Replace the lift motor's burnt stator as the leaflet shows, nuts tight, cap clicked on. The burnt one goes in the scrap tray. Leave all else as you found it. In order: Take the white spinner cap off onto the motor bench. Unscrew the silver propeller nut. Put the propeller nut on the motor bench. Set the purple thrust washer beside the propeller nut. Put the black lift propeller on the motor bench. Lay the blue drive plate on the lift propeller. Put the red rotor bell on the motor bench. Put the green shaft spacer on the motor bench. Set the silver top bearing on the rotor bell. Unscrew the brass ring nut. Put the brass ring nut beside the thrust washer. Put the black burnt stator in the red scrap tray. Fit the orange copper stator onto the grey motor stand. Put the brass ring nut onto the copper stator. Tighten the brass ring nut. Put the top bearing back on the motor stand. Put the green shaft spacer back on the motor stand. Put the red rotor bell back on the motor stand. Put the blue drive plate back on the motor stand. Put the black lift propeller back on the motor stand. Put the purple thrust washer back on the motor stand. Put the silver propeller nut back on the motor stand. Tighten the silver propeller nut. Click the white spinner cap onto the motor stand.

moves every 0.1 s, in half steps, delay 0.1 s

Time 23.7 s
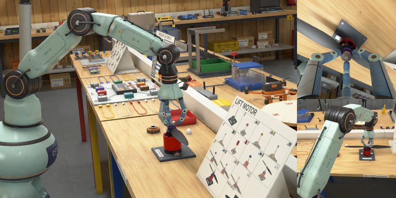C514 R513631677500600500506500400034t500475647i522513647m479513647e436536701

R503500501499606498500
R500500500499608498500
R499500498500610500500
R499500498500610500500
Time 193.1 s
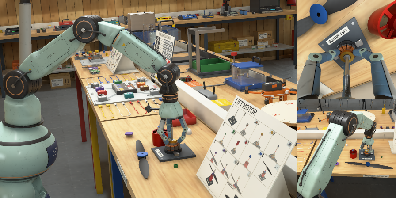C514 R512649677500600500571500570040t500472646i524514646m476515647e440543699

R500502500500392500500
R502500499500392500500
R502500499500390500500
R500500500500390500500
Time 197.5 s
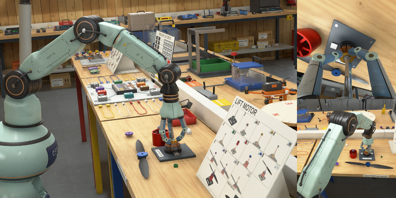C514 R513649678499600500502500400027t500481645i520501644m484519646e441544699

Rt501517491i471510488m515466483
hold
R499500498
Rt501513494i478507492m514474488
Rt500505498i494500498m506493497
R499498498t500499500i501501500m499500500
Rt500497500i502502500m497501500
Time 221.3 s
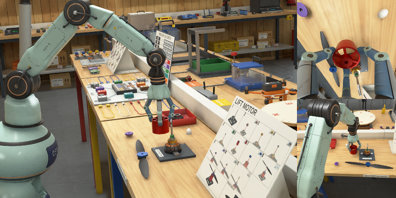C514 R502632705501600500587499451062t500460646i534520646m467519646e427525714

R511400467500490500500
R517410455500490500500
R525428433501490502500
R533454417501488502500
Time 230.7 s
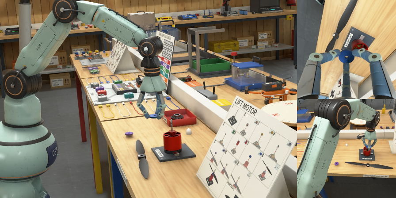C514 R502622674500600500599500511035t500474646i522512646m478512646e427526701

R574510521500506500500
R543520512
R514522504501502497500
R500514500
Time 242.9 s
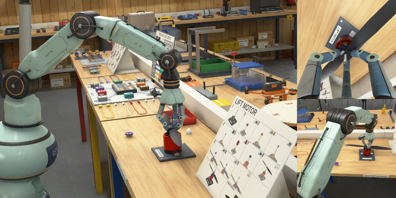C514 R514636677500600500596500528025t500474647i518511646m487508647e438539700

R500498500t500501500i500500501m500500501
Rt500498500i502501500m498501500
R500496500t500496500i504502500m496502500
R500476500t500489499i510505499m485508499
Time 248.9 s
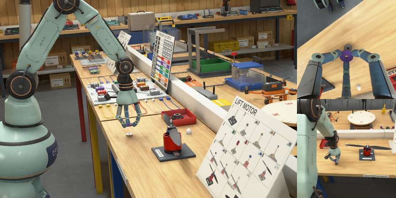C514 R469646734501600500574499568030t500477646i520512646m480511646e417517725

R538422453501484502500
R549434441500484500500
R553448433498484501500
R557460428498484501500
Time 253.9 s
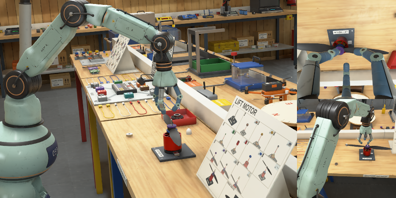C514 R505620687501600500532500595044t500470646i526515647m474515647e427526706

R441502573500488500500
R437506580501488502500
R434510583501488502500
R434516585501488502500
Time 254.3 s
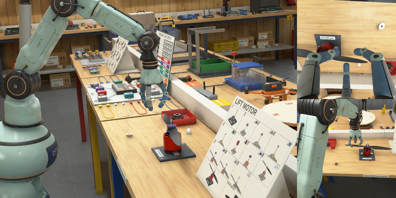C514 R494621702501600500525500597044t500470646i526515647m474515647e419519712

R436522583500488500500
R437528580500488500500
R440538575503488501500
R445550572503488501500
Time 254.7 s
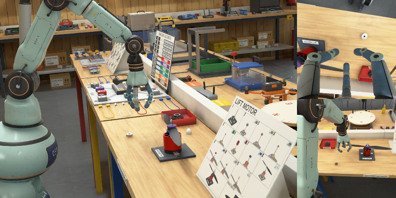C514 R480627720501600499516501599044t500470646i526515647m474515647e410513719

R452564563501488502500
R460576552501488502500
R471578536502488499500
R483574520502490499500
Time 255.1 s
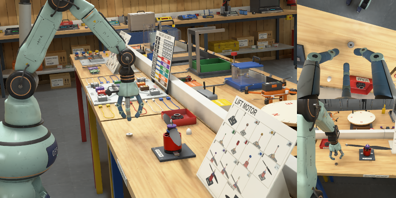C514 R470644734500600499506501600044t500470646i526515647m474515647e414515725

R490560509
R497540503500498500500
R500520500
hold
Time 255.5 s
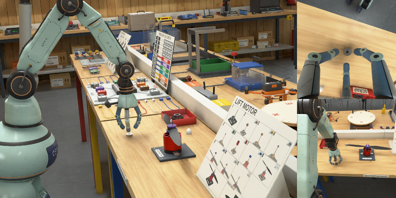C514 R468654735500600499503501600044t500470646i526515647m474515647e420519726

hold
hold
R501514502
R499530504
R499532503
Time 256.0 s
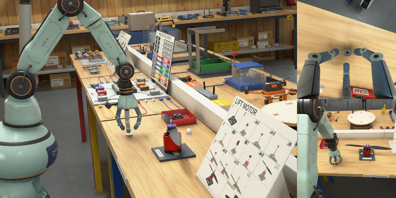C514 R468655735500600500503500600044t500470646i526515647m474515647e421520727

R500524500
R500512500
hold
hold
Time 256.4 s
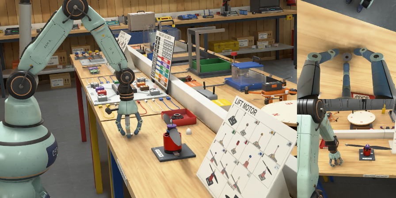C514 R468660736500600500503500600044t500470646i526515647m474515647e425523727

hold
Rt500505500i495497500m505498500
hold
hold
Rt500505500i495497500m504497500
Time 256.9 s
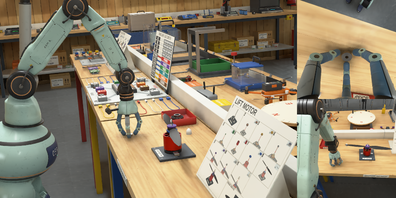C514 R468660736500600500503500600035t500475646i522513647m478513647e425523727

Rt500504500i495497500m504497500
Rt500505500i495497500m504497500
Rt500505500i495497500m505497500
Rt500505500i495497500m505497500
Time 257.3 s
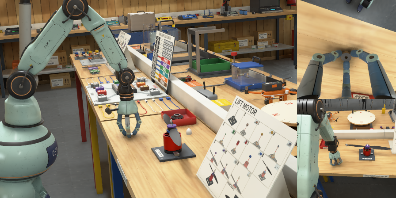C514 R468660736500600500503500600025t500479647i517510647m482510647e425523727

Rt500501500i498499499m502499499
Rt500503498i494497497m506497497
Rt500507496i490494494m510494494
Rt500509496i488493494m512494494
hold
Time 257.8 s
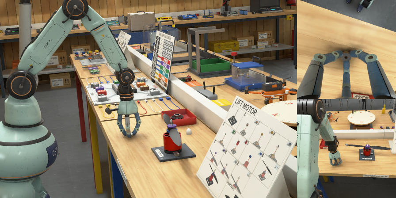C514 R468660736500600500503500600022t500480646i516509647m483510647e425523727

Rm511494495
Ri489495495
hold
hold
R500476500
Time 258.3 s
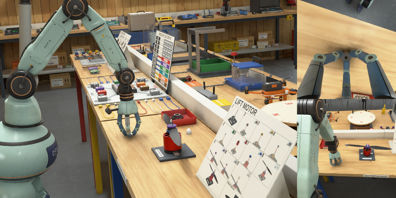C514 R468660736500600500503500600022t500481646i516509647m483510646e425523727

R501448497
R506424492500494500500
R512410484501488502500
R522408470501486502500
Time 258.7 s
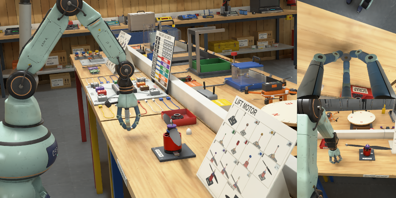C514 R469647735501600500500500600022t500481646i516509647m483510646e415515725

R533414458500486500500
R544428445500486500500
R551442434501486502500
R557454428501486502500
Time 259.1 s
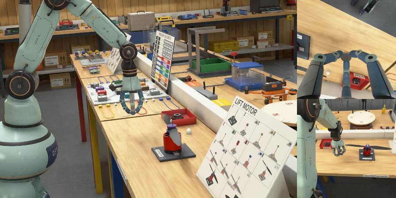C514 R475631726501600500491500600021t500481646i516509647m483510646e410512721

R562464422500486500500
R561474420497486499500
R562480418497486499500
R561486420500488500500
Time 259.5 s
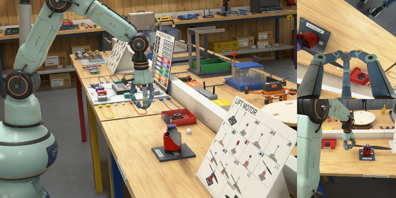C514 R488623709500600501480499598021t500481646i516509647m483510646e414515716

R562490418500488500500
R564496417497486499500
R563500420497486499500
R559504425499488498500
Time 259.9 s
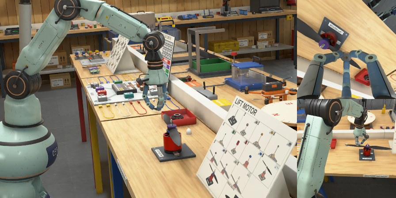C514 R502620691500600500470500595021t500481646i516509647m483510646e424523708

R550510432499488498500
R529518460
R511524488
R501514502
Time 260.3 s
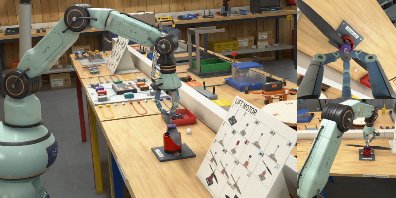C514 R512623677500600500462500593021t500481646i516509647m483510646e434534701

hold
R500500500
hold
hold
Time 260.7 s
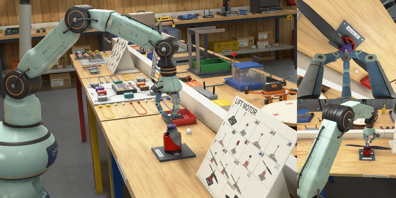C514 R512624677500600500462500593021t500481646i516509647m483510646e434533701

R500502500
R500504500
R500506500
R500508500
R500508500
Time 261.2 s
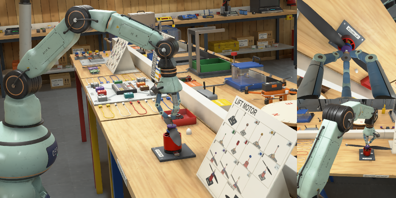C514 R512625677500600500462500593021t500481646i516509647m483510646e434534701

R500506500
hold
hold
R500500500
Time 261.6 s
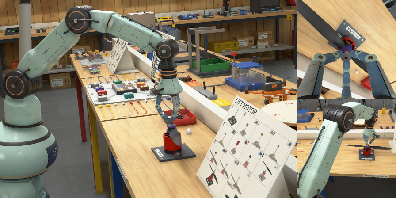C514 R512626677500600500462500593021t500481646i516509647m483510646e434534701

hold
R500502500m511493495
R500510500
R500518500
R500518500
R500514500
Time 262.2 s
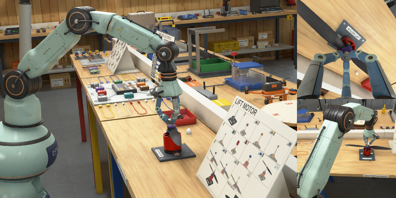C514 R512629677500600500462500593022t500481646i515509646m483509647e435535701

R500508500
hold
hold
R500504500501544502500
R500504500500588500500
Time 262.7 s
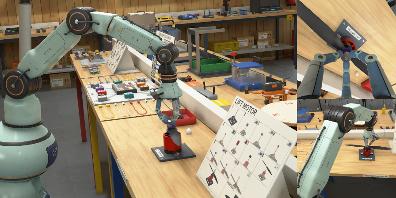C514 R512630677500600500466500594021t500481646i516509647m483510647e435535701

R503502501500604500500
R503502501500606500500
R503504501498608501500
R502504499498608501500
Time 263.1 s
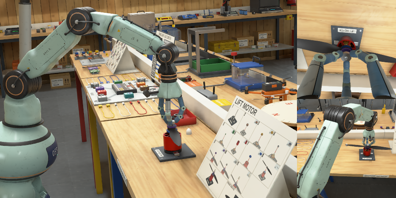C514 R512630677500600500541500591021t500481646i516509647m483510647e435535701

R502502499500608500500
R502502499500606500500
R504504499500604500500
R504504499500604500500
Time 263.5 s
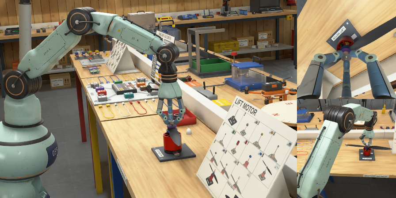C514 R513630678500600500594500533021t500481646i516508647m484510647e436536701

R502502499500604500500
R501502497500606500500
R501504497500606500500
R501504497500604500500i488497495
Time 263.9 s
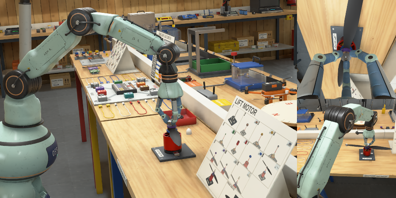C514 R513630677500600500589500455021t500481646i516508647m484509646e436536701

R501502497500604500500
R501502497498604501500
R501504497498604501500
R501504497500604500500
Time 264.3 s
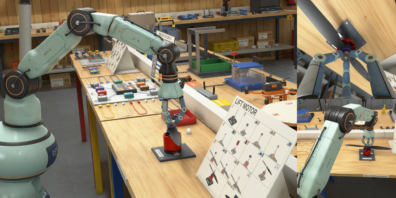C514 R513630677500600500540500408021t500481646i516509646m483509647e436536701

R501502497500604500500
R499502498498606501500
R499502498497606499500i490495495m511493494
R499502498497604499500
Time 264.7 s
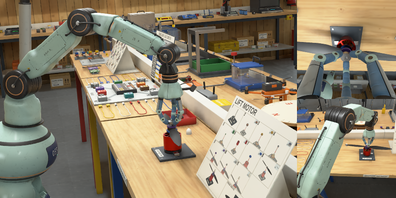C514 R513630677500600500453500412021t500481646i515509646m483509647e436536700

R499502498500606500500
R499502498500604500500
R499502498498606501500
R500502500498598501500
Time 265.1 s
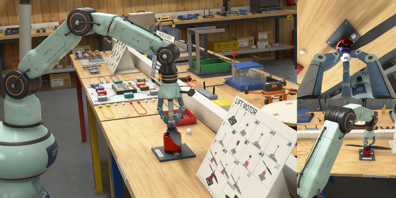C514 R512630677500600500404500471021t500481646i515509646m482509647e436536700

R500502500500562500500
R500502500500522500500
hold
hold
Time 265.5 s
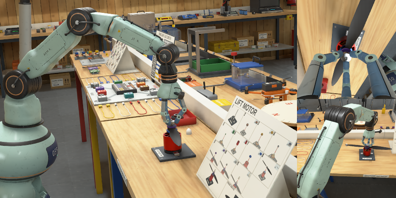C514 R512630677500600500400500509021t500481646i515509646m482509646e435536700

R502502499500496500500t500506498i493497497m509495496
R502502499500494500500t500502499i498499499m503498499
R502502499500492500500t500499500i501500500m499500500
R502502499500484500500t500496500i503501500m497501500
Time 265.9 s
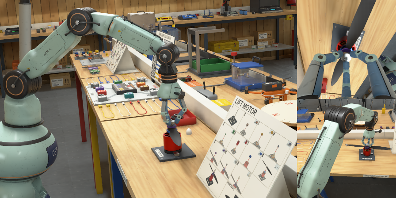C514 R512630677500600500400500507022t500481646i515510646m482510647e435536700

R503502501500448500500t500495500i503501500m497502500
R503502501500412500500
R501500502500394500500t500499500i502501500
R501500502500392500500i503502500
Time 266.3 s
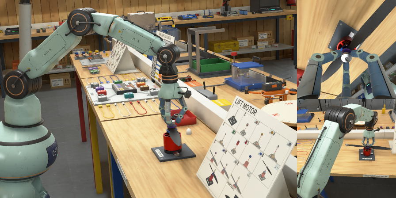C514 R513631677500600500409500460030t500476646i518511647m479512647e436536701

R500500500502392499500t500500501
R500500500503390501500t500499500i502501500
R498498501500390500500t500499500
R498500501500392500500
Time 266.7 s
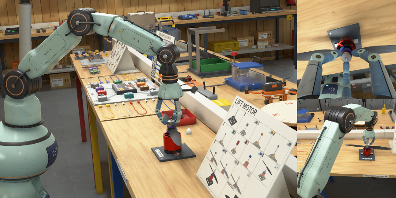C514 R513631677500600500468500405032t500476647i521512647m479512647e436536701

R498500501500390500500
R500500500502390499500
R500498500503390501500
R500500500501390502500
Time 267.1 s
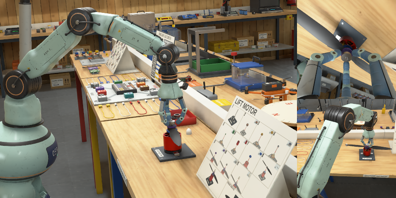C514 R513631677500600500539500408033t500476646i521512647m479512647e435536701

R500502500500392500500
R498500501502390499500
R499498498502390499500
R499500498500392500500
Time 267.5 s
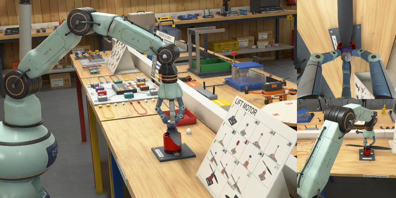C514 R512631677500600500597500477033t500476646i521512647m479512647e435536701

R500500500500392500500
R500500500500390500500
R499500498500392500500
R499500498500392500500
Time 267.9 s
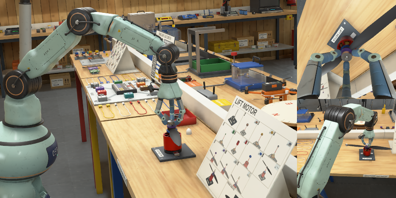C514 R512631677500600500583500556033t500476646i521512647m479512647e435536701

R502500499500390500500
R502500499500392500500
R500500500501392502500
R500500500501392502500
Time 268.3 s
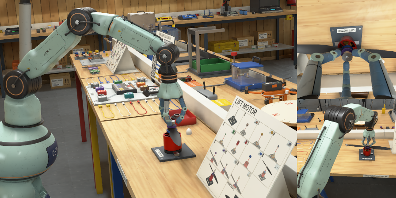C514 R513631677500600500515500599033t500476646i521512647m479512647e436536700

R500500500502390499500
R500500500502392499500
R500500500500392500500
R501500502500398500500
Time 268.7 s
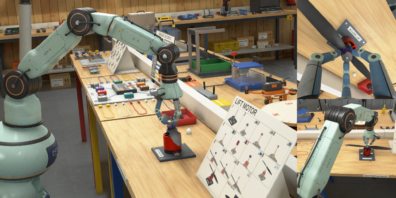C514 R513630677500600500446500584033t500476646i521512647m479512647e436536700

R501500502500436500500
R500500500500478500500
hold
hold
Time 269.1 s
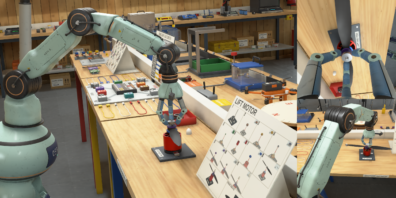C514 R513630677500600500413500548033t500476646i521512647m479512647e436536700

R500500500500504500500t500504500i496498500m505498500
R500500500500506500500
R500500500500506500500t500504500i496498500m505498500
R500500500500506500500t500504500i496497500m501500499
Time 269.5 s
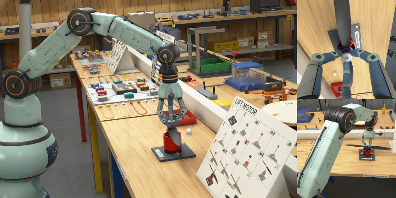C514 R513630677500600500414500551028t500478646i519511647m481511647e436536700

R500500500500506500500t500504500i496497500m500500499
R499500498500512500500t500504500i499500500
R500500500500548500500t500503498i494497497m508495497
R500500500500588500500t500506497i490495495m513492495
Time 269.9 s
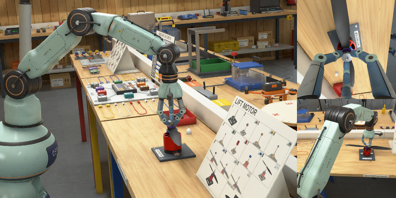C514 R513630677500600500420500560024t500481647i517510647m481511647e436536700

R500500500500604500500t500508495i486493492m515491493
R500500500498608501500t500509496i484494492m515491493
R500500500498608501500t500510495i482494491m515490492
R500498500500610500500t500511495m516489491
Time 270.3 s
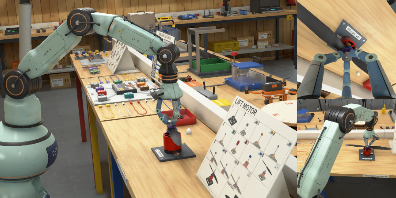C514 R512631677500600500486500599021t500483646i517507646m484511646e436536700

R500498500499610498500
R500500500498608501500i481495491
R501500502498608501500t500510495
R502500499500610500500
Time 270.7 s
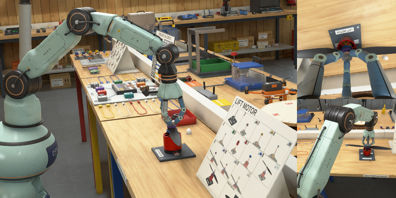C514 R512631677500600500563500577021t500483646i517507646m484510646e435536701

R502498499500610500500
R502498499500608500500
R502500499498610501500t500511495i481497491m515489492
R502500499498610501500
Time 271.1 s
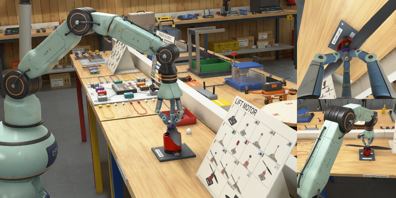C514 R512631677500600500599500516021t500482646i517507646m484510646e435536701

R502498499499608498500
R501498497499608498500
R501500497500608500500
R501500497500608500500
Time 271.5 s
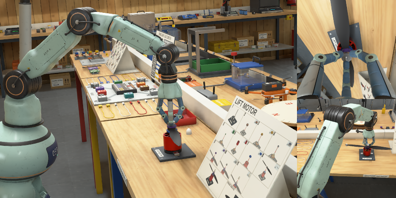C514 R512631678500600500578500438021t500482646i516508646m483509647e435536701

R501498497500610500500
R501498497498610501500
R501500497498610501500
R499500498500608500500
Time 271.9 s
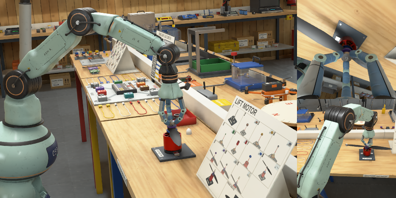C514 R513631677500600500496500400021t500482646i515508646m482509647e436536701

R499500498499608498500
R499500498498608501500
R499498498498608501500i483497492m517491491
R499500498500610500500
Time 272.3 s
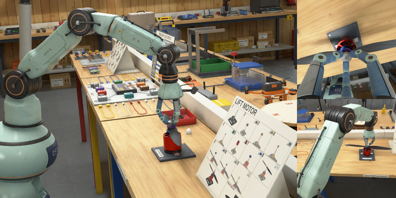C514 R513631677500600500424500435021t500482646i515508646m482509647e436536701

R499500498499610498500
R499498498498602501500
R500498500498564501500
hold
